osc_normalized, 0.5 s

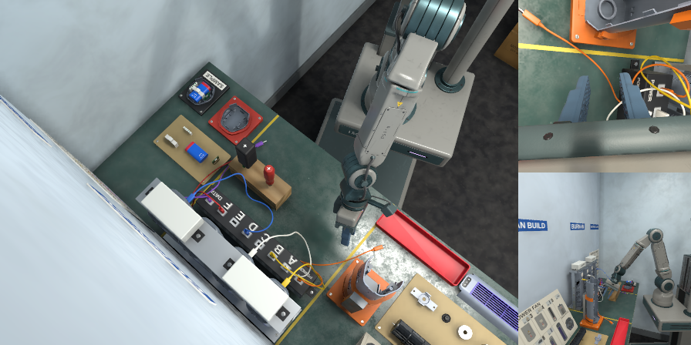R 506 12 165, 46 15 -87, 89 -14 44, 32. Camera 804 -52 1351, -30 -17 -94, -37 93 -5

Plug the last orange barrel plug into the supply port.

[-0.083, 0.221, -0.263, 0.230, 0.360, 0.397, 0.42]
